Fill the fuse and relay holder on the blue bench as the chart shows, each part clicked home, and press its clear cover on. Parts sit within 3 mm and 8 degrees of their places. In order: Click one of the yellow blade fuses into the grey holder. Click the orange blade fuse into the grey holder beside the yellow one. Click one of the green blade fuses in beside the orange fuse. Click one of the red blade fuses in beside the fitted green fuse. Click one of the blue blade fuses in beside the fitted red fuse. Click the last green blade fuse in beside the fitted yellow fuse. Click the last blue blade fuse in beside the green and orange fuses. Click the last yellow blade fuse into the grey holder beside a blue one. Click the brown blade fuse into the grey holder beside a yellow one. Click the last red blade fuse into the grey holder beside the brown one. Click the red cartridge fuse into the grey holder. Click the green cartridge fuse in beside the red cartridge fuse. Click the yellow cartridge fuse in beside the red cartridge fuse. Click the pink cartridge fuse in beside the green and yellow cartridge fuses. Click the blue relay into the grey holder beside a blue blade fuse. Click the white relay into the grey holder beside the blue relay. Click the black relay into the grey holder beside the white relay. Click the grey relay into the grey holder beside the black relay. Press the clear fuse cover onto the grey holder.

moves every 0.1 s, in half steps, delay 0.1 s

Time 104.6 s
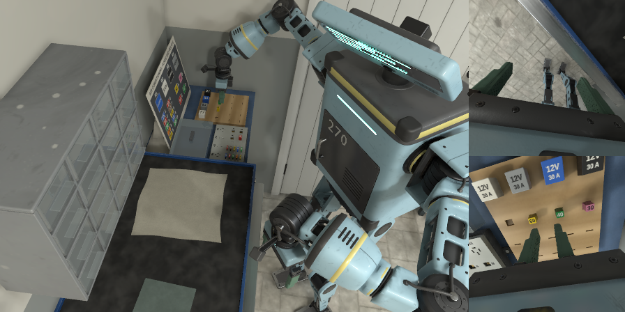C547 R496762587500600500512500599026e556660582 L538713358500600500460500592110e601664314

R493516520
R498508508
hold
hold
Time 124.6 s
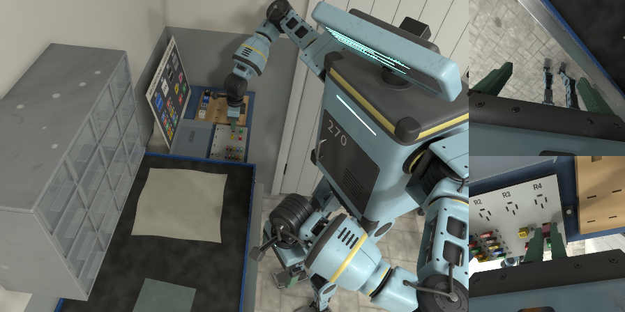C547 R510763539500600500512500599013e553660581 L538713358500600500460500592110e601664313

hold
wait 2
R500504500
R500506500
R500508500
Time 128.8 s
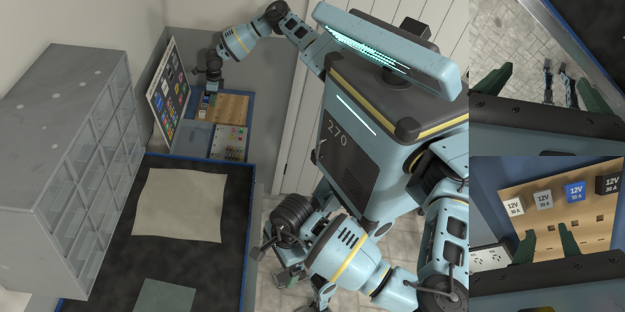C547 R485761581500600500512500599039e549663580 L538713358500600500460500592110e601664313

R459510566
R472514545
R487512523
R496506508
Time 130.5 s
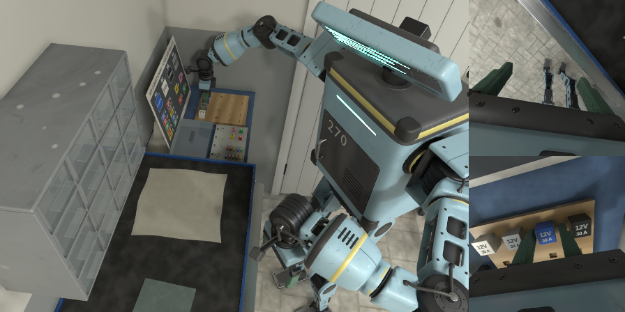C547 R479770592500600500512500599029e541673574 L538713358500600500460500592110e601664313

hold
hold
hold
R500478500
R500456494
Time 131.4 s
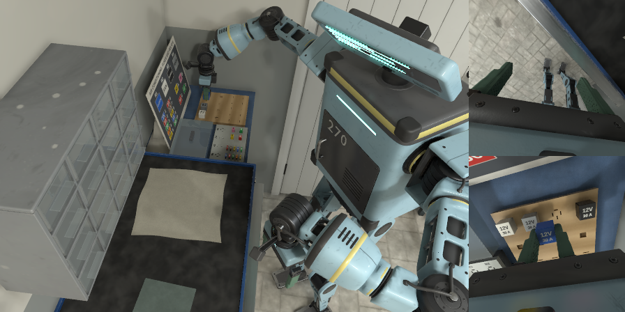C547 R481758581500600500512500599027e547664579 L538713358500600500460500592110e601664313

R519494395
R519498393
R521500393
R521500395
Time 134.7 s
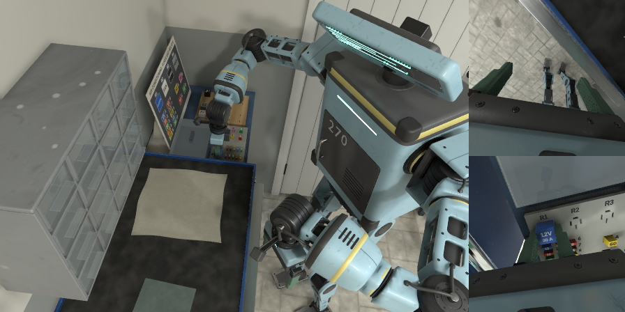C547 R496766503500600500512500599027e530681564 L538713358500600500460500592110e601664313

R500508500
R500500500
R500498500
hold
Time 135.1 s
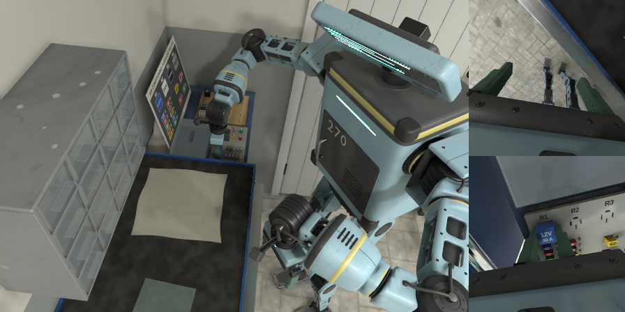C547 R496766503501600500512500599027e530681564 L537713358500600500460500592110e601665313

hold
hold
R500498500500500500510
hold
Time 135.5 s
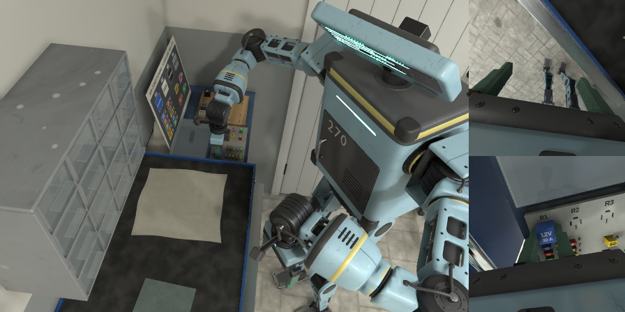C547 R496766503501600500512500599028e530681564 L538713358500600500460500592110e601664313

hold
hold
R500498500
R500482500
R498466506
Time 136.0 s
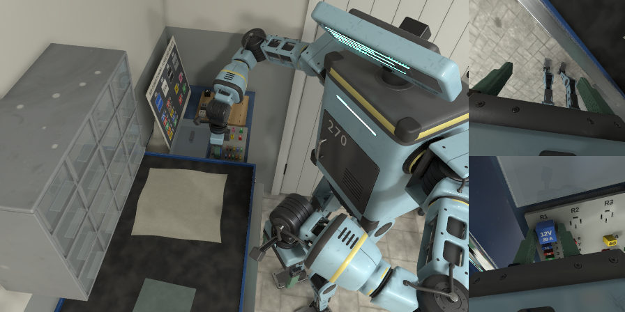C547 R496766503500600500512500599037e530681564 L538713358500600500460500592110e601664313

R491464526
R484472551500500500503
R476484579
R469494598
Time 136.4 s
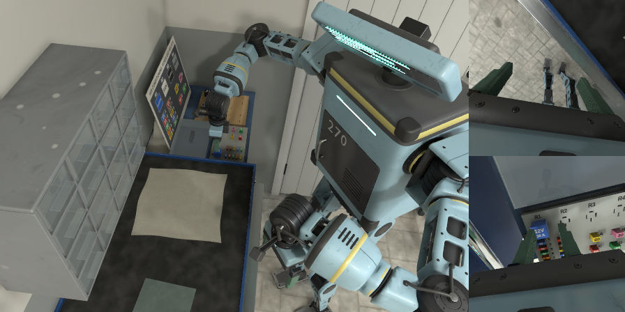C547 R493758510500600500512500599040e535675570 L538713358500600500460500592110e601664313

R467500604
R467500604
R469500604
R469500604
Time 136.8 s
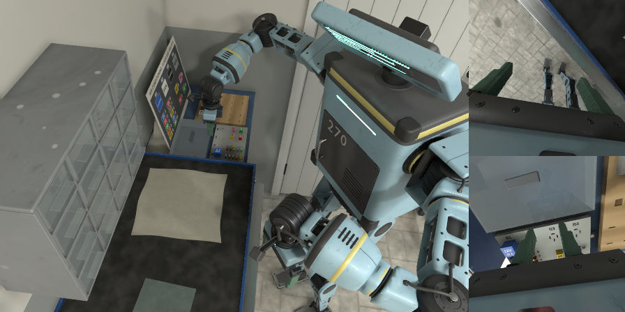C547 R486758533500600500512500599040e542669575 L538713358500600500460500592110e601664313

R467502604
R467504604
R469510598
R474516583
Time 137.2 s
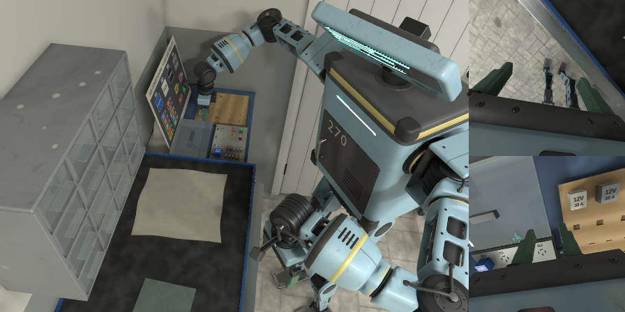C547 R480758555500600500512500599040e544667577 L538713358500600500460500592110e601664313

R483524557
R490526533
R495518514
R498508504
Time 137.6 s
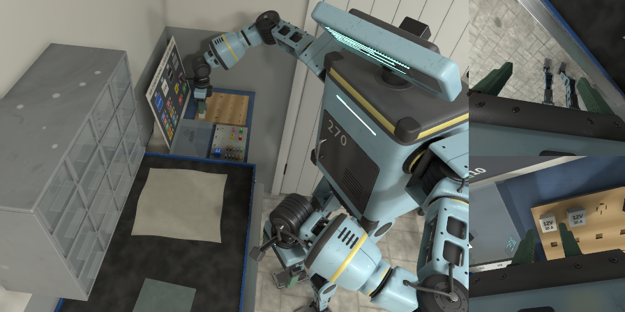C547 R476763566500600499512500599040e542669576 L538713358500600500460500592110e601664313

hold
hold
hold
R502514500
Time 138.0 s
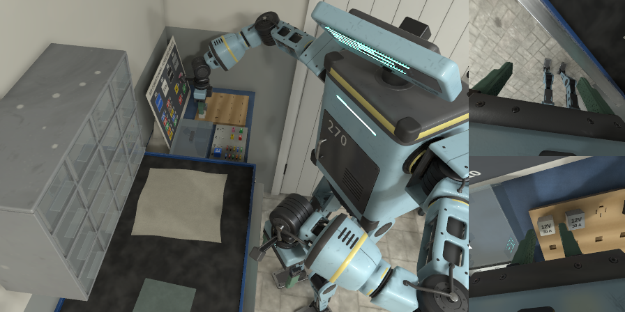C547 R476764566500600500512500599040e542670575 L538713358500600500460500592110e601664313

R502528500
R502532500
R500526500
R500516500
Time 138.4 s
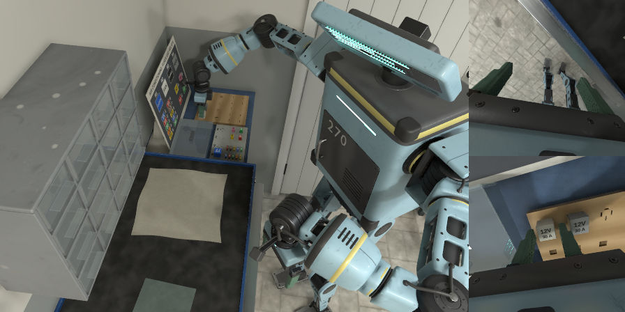C547 R476769566500600500512500599040e541672574 L538713358500600500460500592110e601664313

R500508500
hold
hold
R500500500500500500460
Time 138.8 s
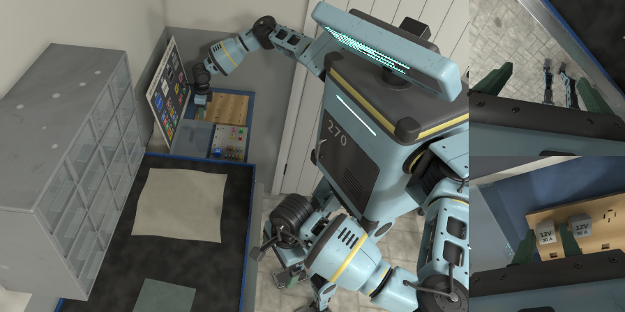C547 R476770566500600500512500599040e540673574 L538713358500600500460500592110e601664313

hold
hold
hold
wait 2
R500480500
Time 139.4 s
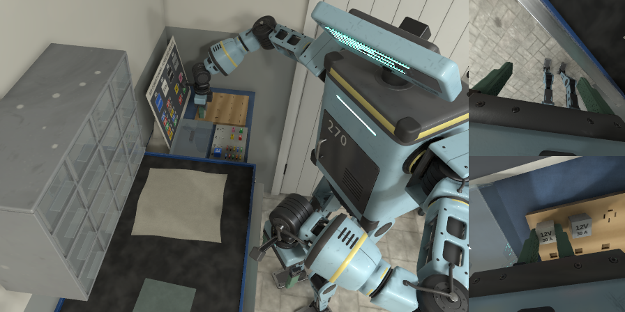C547 R476770566500600500512500599027e540673574 L538713358500600500460500592110e601664313

R502458494
R511446471
R523452445
R532466424
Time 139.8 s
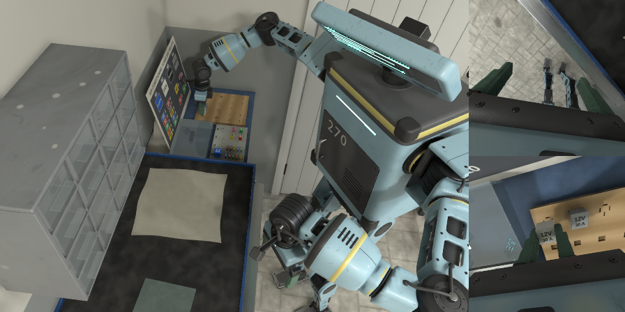C547 R478762562500600500512500599027e544668577 L538713358500600500460500592110e601664313

R536482410
R539494402
R541500400
R539500402
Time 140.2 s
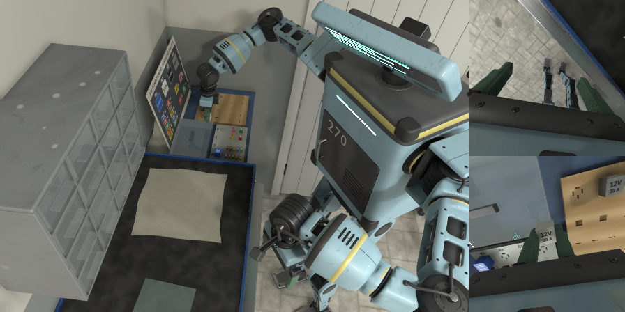C547 R486759542500600500512500599027e544667577 L538713358500600500460500592110e601664313

R539500404
R536502410
R532506420e475520481
R525510441e477514483
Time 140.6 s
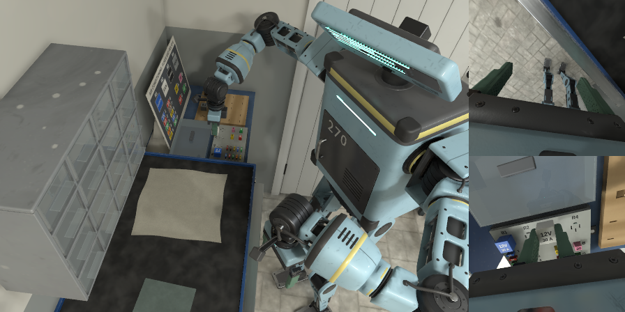C547 R494759522500600500512500599027e539672574 L538713358500600500460500592110e601664313

R514512461
R509512484
R502506496
R500502500
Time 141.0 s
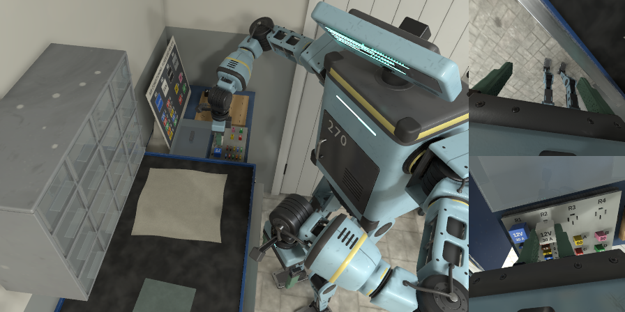C547 R497761515500600500512500599027e537674572 L538713358500600500460500592110e601664313

hold
hold
R502502500
R502506500
R502508500
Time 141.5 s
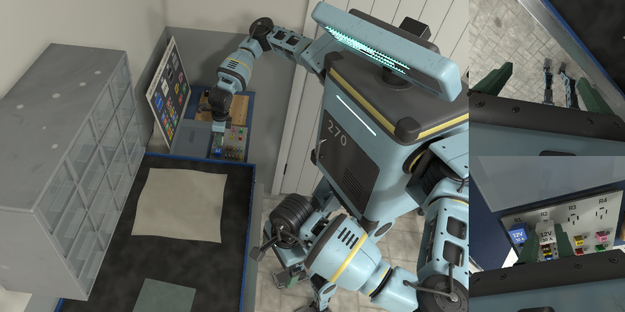C547 R497762515500600500512500599027e537674572 L538713358500600500460500592110e601664313

R500508500
R500510500
R500512500
R500512500
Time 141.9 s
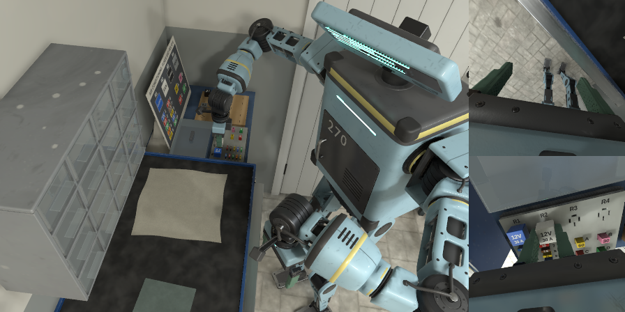C547 R497764515500600500512500599027e537675571 L538713358500600500460500592110e601664313

R500512500
R500516500
R500518500
R500520500
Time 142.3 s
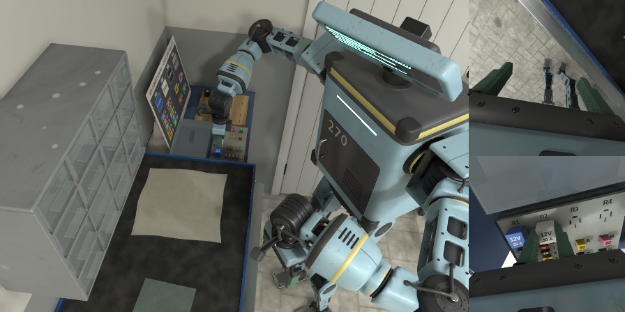C547 R497765515500600500512500599027e536675571 L538713358500600500460500592110e601664313

R500522500
R500518500
R500516500
R500508500
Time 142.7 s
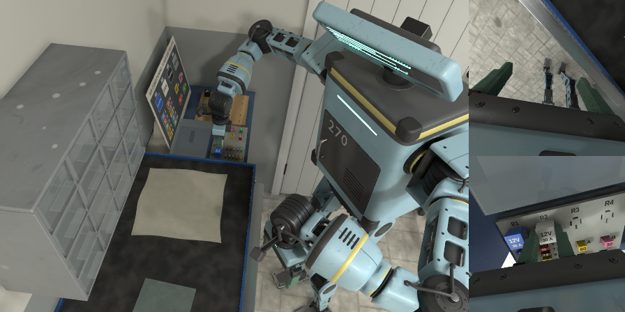C547 R497766515500600500512500599027e536676571 L538713358500600500460500592110e601664313

R500500500
R500498500
hold
hold
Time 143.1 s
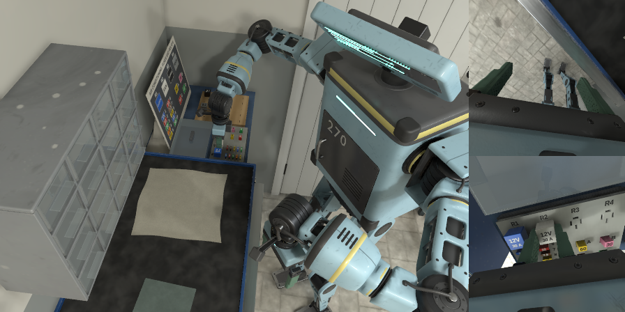C547 R497766515500600500512500599027e536676571 L538713358500600500460500592110e601664313

hold
R500498500500500500510
hold
hold
